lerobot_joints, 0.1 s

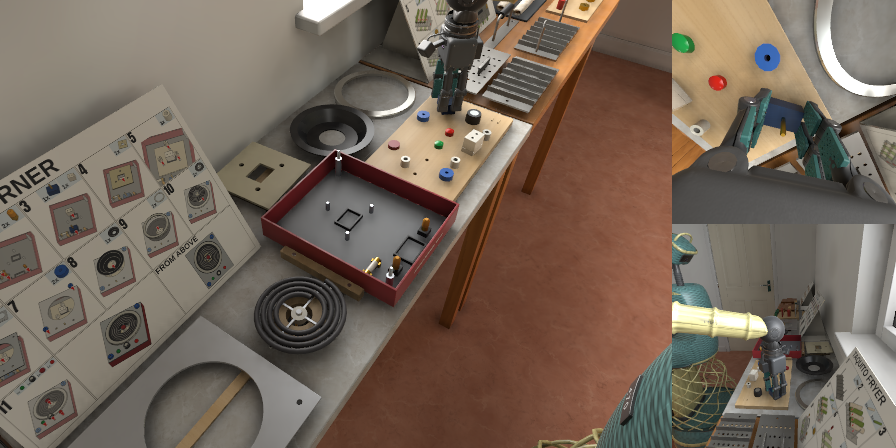R joints 147 63 24 104 -70 -74 -15, 672 -521 49, -1 0 -100, 63 -77 -1, 43. Torso joints 465. Camera 355 396 664, 37 -57 -74, -83 -56 1
{"j1.pos": 146.8, "j2.pos": 62.8, "j3.pos": 23.8, "j4.pos": 103.6, "j5.pos": -70.0, "j6.pos": -73.7, "j7.pos": -15.4, "grip.pos": 39, "t1.pos": 465.4}

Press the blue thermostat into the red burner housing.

{"j1.pos": 147.9, "j2.pos": 62.4, "j3.pos": 23.8, "j4.pos": 103.8, "j5.pos": -69.3, "j6.pos": -74.5, "j7.pos": -14.7, "grip.pos": 30, "t1.pos": 465.5}
